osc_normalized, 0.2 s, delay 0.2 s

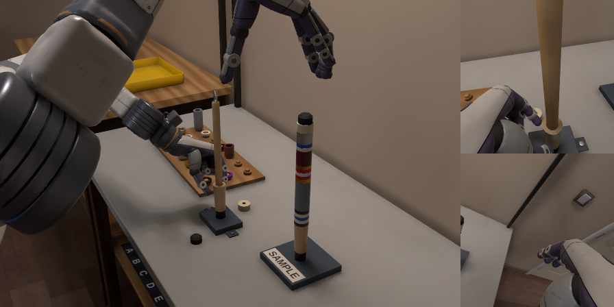R 556 -188 1226, 0 0 -100, 100 0 0, 96, tips 15 -12 123, 21 106 124, 4 106 125, -13 107 122, -28 104 102. L 536 228 827, 23 -44 -87, -89 -45 0, 16, tips 16 -25 124, 15 -67 125, 6 -45 63, -11 -43 56, -22 -42 51. Base. Camera 386 -806 1424, 16 88 -44, 98 -19 -3

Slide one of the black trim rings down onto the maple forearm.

[0.000, 0.000, 0.000, 0.000, 0.000, 0.000, -1.00, 0.000, 0.000, 0.000, 0.000, 0.000, 0.000, 0.000, 0.000, 0.000, 0.000, 0.000, 0.000, 0.000, 0.000, 0.000, 0.009, 0.260, -0.032, 0.000, 0.000, 0.000, 0.47, 0.000, 0.000, 0.000, 0.000, 0.000, 0.000, 0.000, -0.005, 0.026, 0.000, 0.001, 0.023, 0.001, -0.002, 0.011, 0.000, 0.000, 0.000]
